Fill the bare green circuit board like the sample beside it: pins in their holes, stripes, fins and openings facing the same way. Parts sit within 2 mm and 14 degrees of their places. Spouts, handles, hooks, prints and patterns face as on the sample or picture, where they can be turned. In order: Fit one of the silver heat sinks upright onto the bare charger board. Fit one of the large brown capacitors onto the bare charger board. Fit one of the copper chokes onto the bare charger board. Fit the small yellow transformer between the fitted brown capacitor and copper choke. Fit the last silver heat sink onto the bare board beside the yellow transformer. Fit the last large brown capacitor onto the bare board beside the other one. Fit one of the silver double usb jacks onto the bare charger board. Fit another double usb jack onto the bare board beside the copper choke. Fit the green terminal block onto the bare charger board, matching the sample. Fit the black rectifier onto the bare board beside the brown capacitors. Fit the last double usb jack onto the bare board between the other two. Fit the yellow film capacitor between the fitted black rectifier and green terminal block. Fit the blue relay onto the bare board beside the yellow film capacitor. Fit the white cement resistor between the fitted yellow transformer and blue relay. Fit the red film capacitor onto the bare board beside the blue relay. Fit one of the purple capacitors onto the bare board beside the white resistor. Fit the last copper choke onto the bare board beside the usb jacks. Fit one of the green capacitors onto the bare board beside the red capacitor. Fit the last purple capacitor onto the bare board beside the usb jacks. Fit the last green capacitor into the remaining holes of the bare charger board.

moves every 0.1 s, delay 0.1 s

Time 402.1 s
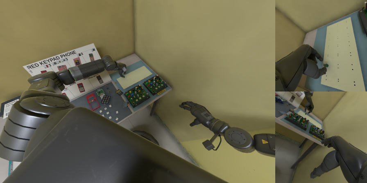C558 R568630290488595527463470588096t515488623i521606624m504606625r487607622l472604602e628532231 L468644383500600500456500410013t515472624i515434625m506456574r490460566l478461559e397583312 E526557

hold
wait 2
L501499499
L501499498
hold
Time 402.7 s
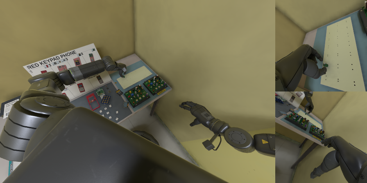C558 R568630291488595527463470588096t515488623i521606624m504606625r487607622l472604602e628532232 L468645382500600500456500410013t515472624i515434625m506456574r490460566l478461559e397583312 E526557

hold
hold
L501504500500501500500t500495500i500505500
L501509500
L501508500500501500500i500506500
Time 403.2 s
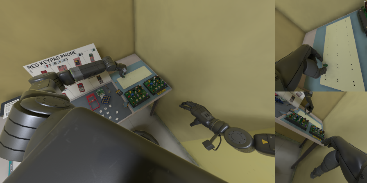C558 R568630291488595527463470588096t515488623i521606624m504606625r487607622l472604602e628532232 L468646382500600500456500410009t515470624i515436626m506456574r490460566l478461559e397584312 E526557

L500504500500501500500t500496500i500506500
Lt501496500i501506500
L501500499t500496500i501506500
Lt501498499i501504498
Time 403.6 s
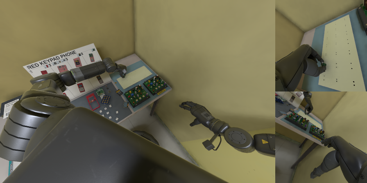C558 R568630291488595527463470588096t515488623i521606624m504606625r487607622l472604602e628532232 L468648383500600500455500411002t515466625i516442626m506456574r490460566l478461559e397585312 E526557

Lt501493498i501508497m500500498r500500498l501500499
Lt502489496i502511495m500500497r500500497l501500497
L500498500t501488496m500500497r500500497
L500493499i502511496m500500497r500500497l501500497
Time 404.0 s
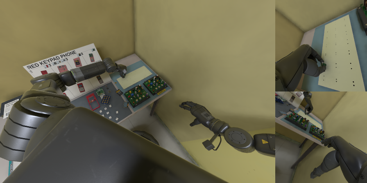C558 R568630291488595527463470588096t515488623i521606624m504606625r487607622l472604602e628532232 L468648382500600500455500411001t515466624i516443625m506456572r490460564l479461557e397585312 E526557

L500487499500501500500m500500497r500500497
L501477499500503500500m500500497r500500497l500500498
L503469497500506500500m500500497r500500497l500500498
L507473493500514500500
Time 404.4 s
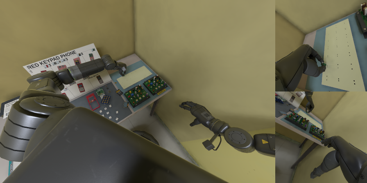C558 R568630291488595527463470588096t515488623i521606624m504606625r487607622l472604602e628532232 L469641382500600500452500412001t515465624i516443625m506456568r490460560l479461555e396582312 E526557

L511483489500522500500m500500497r500499498l500499498
L514492486500529500500
L516496485500534500500t502489497m500500497r500499498l500499498
L517499484500536500500
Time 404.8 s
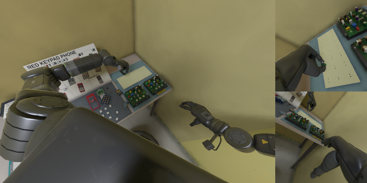C558 R568630291488595527463470588096t515488623i521606624m504606625r487607622l472604602e628532232 L474635377500600500424500435001t515465624i516443625m507456565r490460558l479460552e395577313 E526557

L518499483500537500500
L518499483500537500500m500499499r499498499l500499499
L517499484500537500500
L517499483500537500500
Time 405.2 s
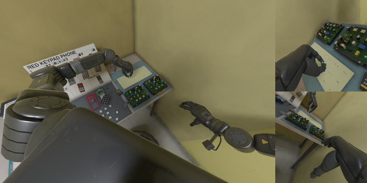C558 R568630291488595527463470588096t515488623i521606624m504606625r487607622l472604602e628532232 L481635370499600500401499485001t515465624i516443625m507455563r490458556l478459551e399579317 E526557

L517499483500536500500
L517499483500536500500
L517499484500536500500
L517499484500536500500e532502517
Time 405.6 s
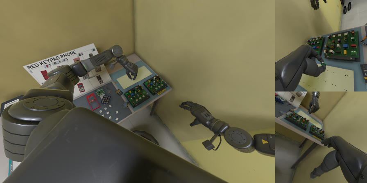C558 R568630290488595527463470588096t515488623i521606624m504606625r487607622l472604602e628532232 L489635363500600500408500539001t515465624i516443625m507455563r490458556l478458551e410584322 E526557

L517499484500536500500
L517499483500536500500
L517499483500536501500
L517499483500536501500
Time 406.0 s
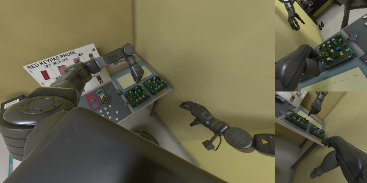C558 R568630290488595527463470588096t515488623i521606624m504606625r487607622l472604602e628532231 L496635356500600500443500582001t515465624i516443625m507455563r490458556l478458551e424585329 E526557

L517499483500536500500
L517499483500536500500e535495509
L517500483500535500500e533487510
L516504484500535500500e532482510
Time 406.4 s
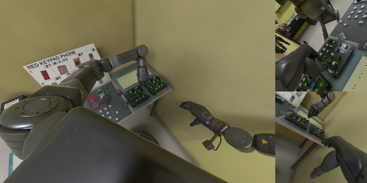C558 R568630290488595527463470588096t515488623i521606624m504606625r487607622l472604602e627531232 L504635348500600500494500600001t515465624i516443625m507455563r490458556l478458551e440584333 E526557

L515509484500533500500e531481509
L511515487500526500500e526491504
L508518491500519500500e521499500
L503515495500510500500e513500499
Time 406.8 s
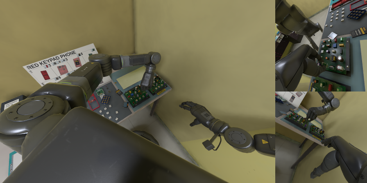C558 R568630290488595527463470588096t515488623i521606624m504606625r487607622l472604602e627532232 L509640343500600500538500592001t515465624i516443625m507455563r490458556l478458551e453578337 E526557

L500508498500504500500e506498500
Le502498501
hold
L499499500
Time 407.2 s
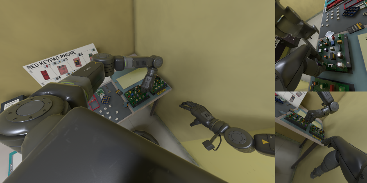C558 R568629290488595527463470588096t515488623i521606624m504606625r487607622l472604602e627531231 L510644342500600500544500590001t515465624i516443625m507455563r490458556l478458551e457577336 E526557

hold
L499500500500499500500
L499500499500495500500
L499500499501491500500t503489497r500499500
L499502499
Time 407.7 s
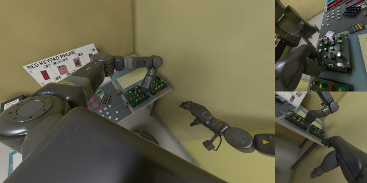C558 R568629290488595527463470588096t515488623i521606624m504606625r487607622l472604602e627531231 L510644342499600500541500591001t515465624i516443625m507455563r490458556l478458551e456577336 E526557

L499503499500498499500
L499504500
L499504500
hold
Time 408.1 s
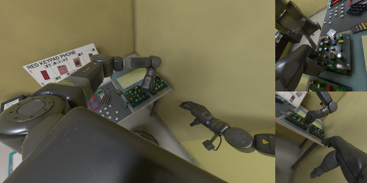C558 R568629290488595527463470588096t515488623i521606624m504606625r487607622l472604602e627531231 L510645342500600500536500593002t516465624i516443625m507455563r490457556l478458551e455578336 E526557

hold
Lt501492497i501508497
L499499500t500497499i500503499
Lt500501500i500499500
Lt500501500i500499500
L499498499t500502500i500499500
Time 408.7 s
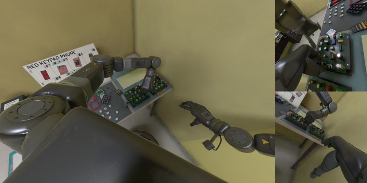C558 R568629290488595527463470588096t515488623i521606624m504606625r487607622l472604602e627531231 L510646342500600500536500593004t515466624i516441626m507455563r490457556l478458551e455579336 E526557

L499496499t501503500i500498500
L499491499t501506500i500494500m500500502r500501501l500501501
L499487500t500504500i499494500m500499504r500500503
L499481500t499503500m500501505r500501504l500501504
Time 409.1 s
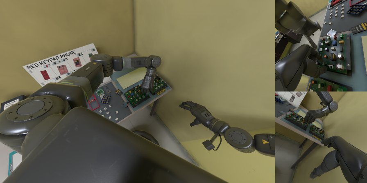C558 R568629290488595527463470588096t515488623i521606624m504606625r487607622l472604602e627531231 L510643342500600501536499593010t516471624i516437625m507455564r490457557l478459551e455578336 E526557

L499477499m500502507r500501503
L499480499r500503504l501501506
L500485500m500501504r500502504
L500491500r500502503l501501504
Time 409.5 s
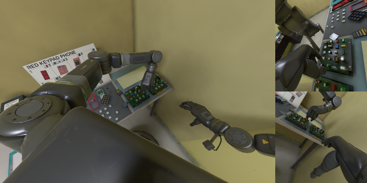C558 R568629290488595527463470588096t515488623i521606624m504606625r487607622l472604602e627531231 L510635342500600501536499593012t515472624i515434626m507457571r490460562l478460557e453575338 E526557

L499496499m499500502r500500502
Lr500500502
hold
Lr500499501
hold
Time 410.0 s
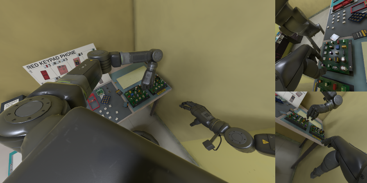C558 R568629290488595527463470588096t515488623i521606624m504606625r487607622l472604602e627531231 L510634342500600501536499593012t515473624i515434626m506457574r490460566l479461560e453574338 E526557

L498500499
hold
hold
L499499500
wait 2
L497493499500498500500t500506500i500494500
L493484499500494500500t500511500i500489500e489491503
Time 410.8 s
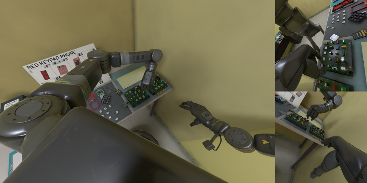C558 R568629290488595527463470588096t515488623i521606624m504606625r487607622l472604602e627531231 L510634342500600500536500593012t515473624i515434626m506457574r490460566l479461560e453574338 E526557

L484469500500487500500t500514500i500485500e474485504
L476456500500479500500e459482502
L468452500500472500500e448482498
L465455501500468500500e442482492
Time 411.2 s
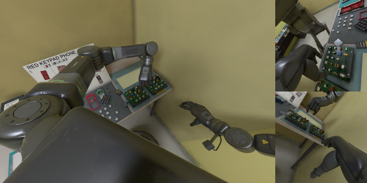C558 R568630290488595527463470588096t515488623i521606624m504606625r487607622l472604602e627531231 L504622342500600501517499599033t515486624i515419626m506457574r490460566l479461560e441569339 E526557

L464470500499466500500t500501500e442488486
L464484500499466500500e444491481
L464494500499467500500
L464498500500467499500
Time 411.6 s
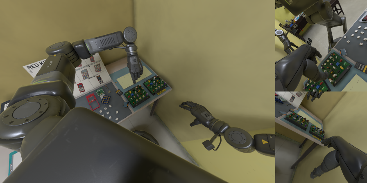C558 R568630290488595527463470588096t515488623i521606624m504606625r487607622l472604602e628532231 L489608342499600500467499594036t515488624i515418626m506457574r490460566l479461560e417563333 E526557

L464500500500467500500
L464499500500467500500
L469499500500471500500
L474499500500475500500
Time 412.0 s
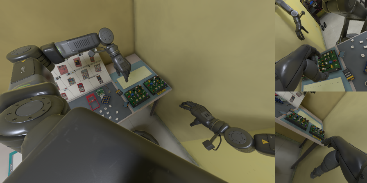C558 R568629291488595527463470588096t515488623i521606624m504606625r487607622l472604602e628532231 L473608343500600500426500567036t515488624i515418626m506457574r490460566l479461560e394559319 E526557

L484499499500484500500
L492499499500492500500
L498500500500497500500
L500500500
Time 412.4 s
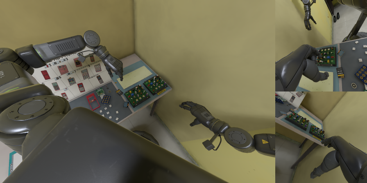C558 R568629291488595527463470588096t515488623i521606624m504606625r487607622l472604602e628532232 L465608343500600500410500544036t515488624i515418626m506457574r490460566l479461560e385554310 E526557

hold
hold
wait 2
L502499500
hold
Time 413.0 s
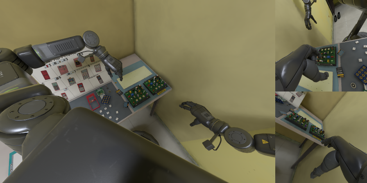C558 R568629291488595527463470588096t515488623i521606624m504606625r487607622l472604602e628532232 L465608343500600500410500544036t515488624i515418626m506457574r490460566l479461560e385554309 E526557

hold
hold
hold
hold
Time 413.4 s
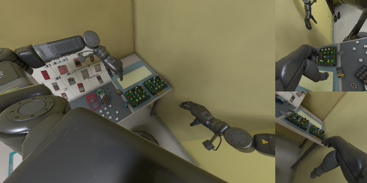C558 R568629291488595527463470588096t515488623i521606624m504606625r487607622l472604602e628532232 L465608343500600500410500544036t515488624i515418626m506457574r490460566l479461560e385555310 E526557

hold
hold
hold
hold
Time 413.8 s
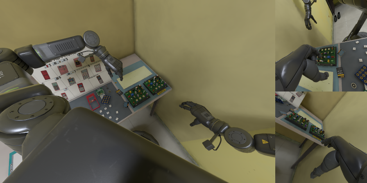C558 R568629291488595527463470588096t515488623i521606624m504606625r487607622l472604602e628532232 L465608343500600500410500544036t515488624i515418626m506457574r490460566l479461560e385555310 E526557

hold
hold
hold
hold
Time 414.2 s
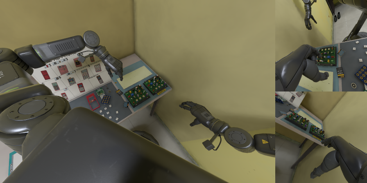C558 R568629291488595527463470588096t515488623i521606624m504606625r487607622l472604602e628532232 L465608343500600500410500544036t515488624i515418626m506457574r490460566l479461560e385555310 E526557

done
